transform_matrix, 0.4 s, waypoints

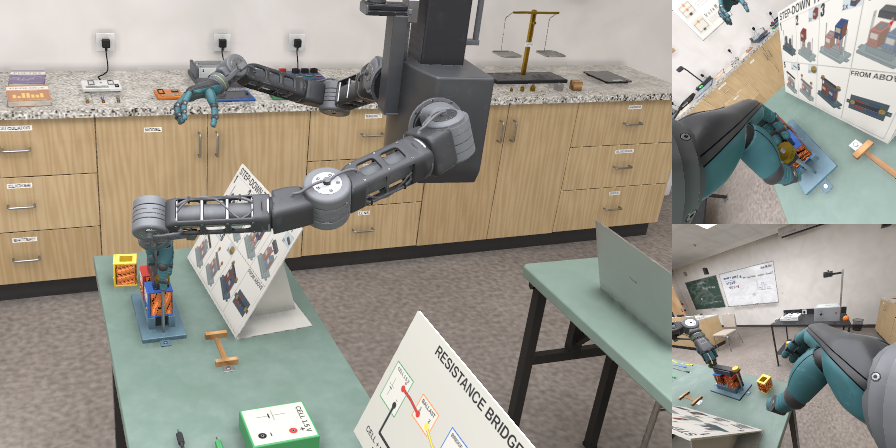R 542 -304 347, 5 72 -69, 95 17 25, 69, tips 15 5 124, 21 88 126, 4 89 125, -12 89 122. L 654 230 158, -1 -3 -100, 10 99 -3, 48, tips 16 -10 125, 24 -74 126, 6 -73 125, -10 -40 66. Base. Camera 692 1807 1024, -23 -88 -42, -97 22 8
right matrix: -0.299 0.953 0.055 0.542 0.673 0.169 0.720 -0.304 0.677 0.252 -0.691 0.347; gripper: 0.069; thumb: 0.015 0.005 0.124; index: 0.021 0.088 0.126; middle: 0.004 0.089 0.125; ring: -0.012 0.089 0.122
left matrix: -0.995 0.099 -0.007 0.654 0.099 0.995 -0.030 0.230 0.004 -0.030 -1.000 0.158; gripper: 0.048; thumb: 0.016 -0.010 0.125; index: 0.024 -0.074 0.126; middle: 0.006 -0.073 0.125; ring: -0.010 -0.040 0.066
base: 0.000 0.000 0.000

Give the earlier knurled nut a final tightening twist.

right matrix: -0.287 0.956 0.061 0.543 0.675 0.157 0.721 -0.304 0.679 0.248 -0.690 0.347; ring: -0.013 0.088 0.122
left matrix: -0.997 0.080 -0.009 0.656 0.080 0.996 -0.032 0.230 0.006 -0.032 -0.999 0.159; gripper: 0.038; thumb: 0.015 -0.021 0.124; index: 0.024 -0.073 0.126; ring: -0.010 -0.040 0.067
base: 0.000 0.000 -0.001
